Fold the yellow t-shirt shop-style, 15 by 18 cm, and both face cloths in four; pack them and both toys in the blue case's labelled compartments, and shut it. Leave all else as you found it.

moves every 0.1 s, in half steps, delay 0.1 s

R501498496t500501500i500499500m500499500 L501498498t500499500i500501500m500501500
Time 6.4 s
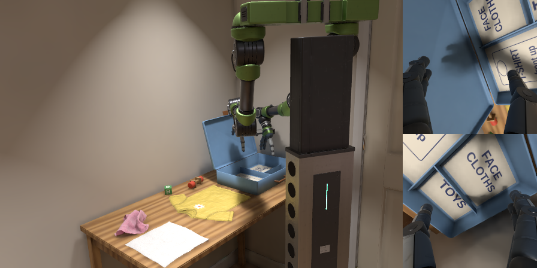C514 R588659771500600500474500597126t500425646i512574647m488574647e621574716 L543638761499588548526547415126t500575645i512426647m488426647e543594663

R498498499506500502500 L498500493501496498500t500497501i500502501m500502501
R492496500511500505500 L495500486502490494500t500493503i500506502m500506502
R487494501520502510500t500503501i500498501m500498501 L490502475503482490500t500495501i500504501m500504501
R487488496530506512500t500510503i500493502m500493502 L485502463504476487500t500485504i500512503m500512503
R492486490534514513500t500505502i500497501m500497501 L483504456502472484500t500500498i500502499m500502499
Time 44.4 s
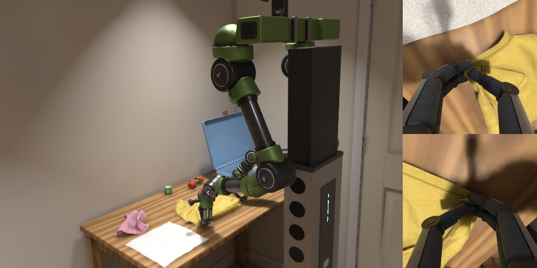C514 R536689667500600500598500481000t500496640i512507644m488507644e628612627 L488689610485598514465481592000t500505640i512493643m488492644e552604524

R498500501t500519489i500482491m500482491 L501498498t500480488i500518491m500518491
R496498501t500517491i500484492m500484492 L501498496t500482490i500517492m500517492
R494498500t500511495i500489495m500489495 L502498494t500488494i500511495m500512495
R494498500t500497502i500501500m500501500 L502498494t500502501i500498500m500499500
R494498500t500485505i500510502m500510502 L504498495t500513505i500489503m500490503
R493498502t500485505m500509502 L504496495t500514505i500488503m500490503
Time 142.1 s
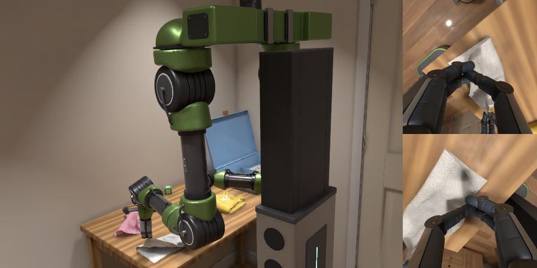C514 R475679580498600501599502489000t500500639i512501643m488506644e574616548 L435672555496600504492496600000t500498639i512499643m488499643e490617466

R469462537503490503500 L492492506
R469468539503490503500 L490494506
R466470540503490503500 L490494508
R472476536 L492494508
R478482527502494501500 L494494507
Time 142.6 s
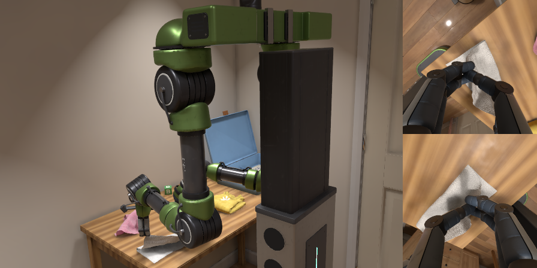C514 R468672588496600503600504496000t500500639i512501643m488506644e566617551 L432670557496600504492496600000t500498639i512499643m488499643e488617468

R488490515
hold
hold
hold
hold
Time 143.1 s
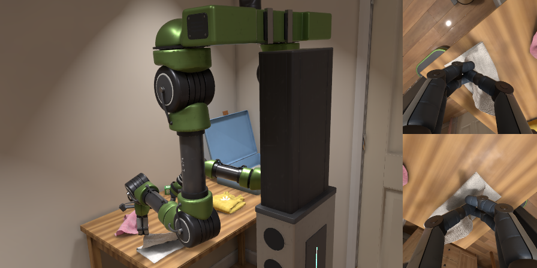C514 R466670591496600503600504498000t500500639i512501643m488506644e564617552 L432670557496600504492496600000t500498639i512499643m488499643e488617469

hold
hold
hold
R502498501
hold
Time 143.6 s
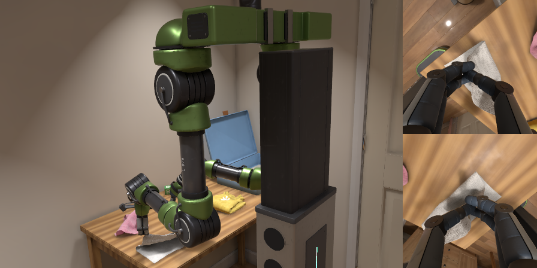C514 R466671591496600503600504498000t500500639i512501643m488506644e564617552 L432670557496600504492496600000t500498639i512499643m488499643e488617469

hold
hold
hold
hold
hold
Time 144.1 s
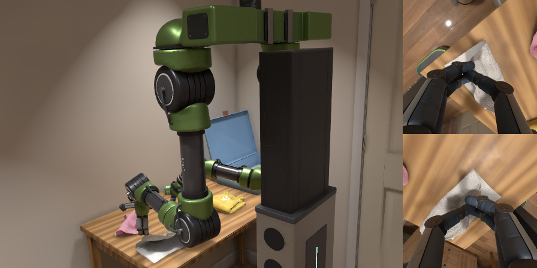C514 R466670591496600503600504498000t500500639i512501643m488506644e563617552 L432670557496600504492496600000t500498639i512499643m488499643e488617469

hold
hold
R500498500
R497494503 L497494503
R491490510 L492490508
R484484520 L484486514
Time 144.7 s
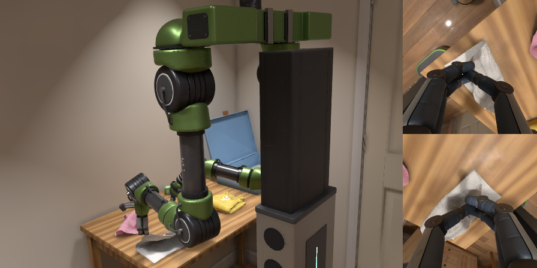C514 R465670592496600503600504498000t500500639i512501643m488506644e563617552 L431669558496600504492496600000t500498639i512499643m488499643e487617470

R480482528 L479486517
R476482533 L476484520
R476484535 L476486520
R476486535 L475486522
R476488535 L478488521
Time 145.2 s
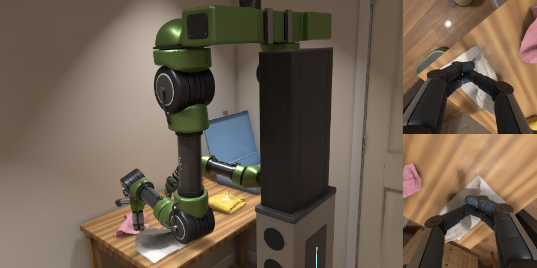C514 R460666599496600503600504498000t500500639i512501643m488506644e556617556 L426667562496600504492496600000t500498639i512499643m488499643e483617475

R480492528 L483488518
R486494521 L488492513
R492496512
hold
R500498500
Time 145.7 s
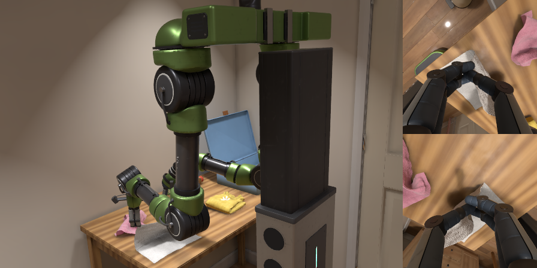C514 R457665603496600503600504498000t500500639i512501643m488506644e551617558 L423665565496600504492496600000t500498639i512499643m488499643e480617478

hold
hold
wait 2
R510500492 L506500493
R519502482 L514502487
R530506473 L523506477
